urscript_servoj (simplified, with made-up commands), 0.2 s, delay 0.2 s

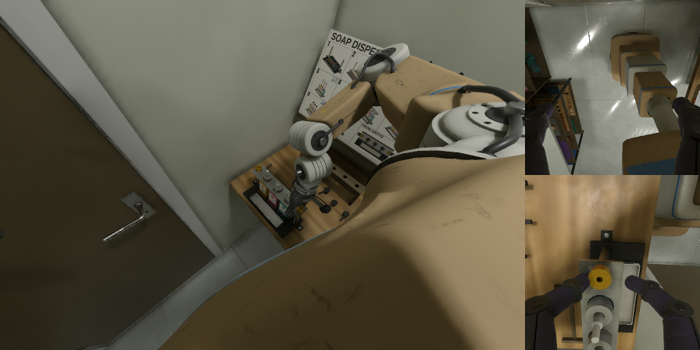R joints 75 53 -117 133 -66 -33 75, 205 -313 996, 1 0 -100, 0 100 0, 36, tips 0 -32 148, 0 21 147. L joints 143 21 -121 96 -84 56 -118, 334 228 1363, -18 0 -98, 0 -100 0, 126, tips 0 75 146, 0 -74 147. Torso joints 726. Base. Head -40 55. Camera 74 -50 1584, 44 -37 -82, -64 -77 0
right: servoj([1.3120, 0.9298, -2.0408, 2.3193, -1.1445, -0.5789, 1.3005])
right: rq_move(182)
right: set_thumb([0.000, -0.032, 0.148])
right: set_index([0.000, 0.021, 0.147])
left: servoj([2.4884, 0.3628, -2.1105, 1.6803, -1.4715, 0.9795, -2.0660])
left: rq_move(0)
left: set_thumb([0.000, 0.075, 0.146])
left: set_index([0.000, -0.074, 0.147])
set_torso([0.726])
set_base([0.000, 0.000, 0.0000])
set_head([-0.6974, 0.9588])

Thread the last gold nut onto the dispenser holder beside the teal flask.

right: servoj([1.2780, 0.9746, -2.0577, 2.3729, -1.1324, -0.6310, 1.2979])
right: rq_move(211)
right: set_thumb([0.000, -0.015, 0.144])
right: set_index([0.000, 0.022, 0.147])
left: servoj([2.4859, 0.3591, -2.1161, 1.6718, -1.4715, 0.9804, -2.0736])
set_base([0.000, 0.000, -0.0001])
